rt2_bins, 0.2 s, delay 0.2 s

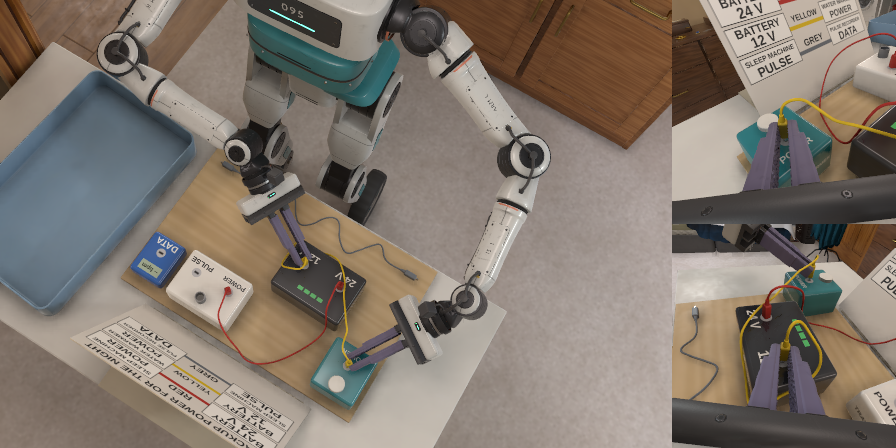R 486 208 927, 40 73 -55, 88 -48 0, 11. L 629 404 926, 71 -56 -43, -62 -78 0, 11. Base. Camera 929 408 2467, -33 -10 -94, -46 89 6

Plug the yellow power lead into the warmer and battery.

0 128 128 123 128 128 128 254 128 128 124 128 128 128 255 128 128 128
